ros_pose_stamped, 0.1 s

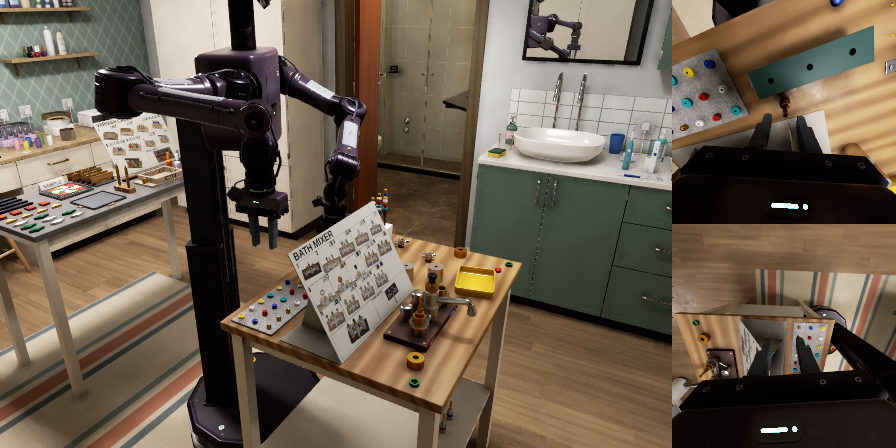R 204 -470 312, 0 0 -100, -96 29 0, 34. L 322 -91 100, 0 0 -100, 74 67 0, 35. Base. Camera 494 -1507 814, -11 91 -40, 99 12 -1
right_pose: {position: {x: 0.2038, y: -0.4696, z: 0.3120}, orientation: {x: -0.596, y: 0.803, z: 0.001, w: 0.000}}
right_gripper: {position: 0.0339}
left_pose: {position: {x: 0.3220, y: -0.0910, z: 0.1001}, orientation: {x: -0.406, y: -0.914, z: 0.000, w: 0.002}}
left_gripper: {position: 0.0350}
base: {forward: 0.0000, left: 0.0000, turn_left: 0.000}

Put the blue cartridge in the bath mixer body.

right_pose: {position: {x: 0.2042, y: -0.4698, z: 0.3119}, orientation: {x: -0.596, y: 0.803, z: 0.001, w: 0.001}}
left_pose: {position: {x: 0.3206, y: -0.0876, z: 0.0874}, orientation: {x: -0.406, y: -0.914, z: 0.000, w: 0.002}}
base: {forward: -0.0002, left: 0.0000, turn_left: 0.000}
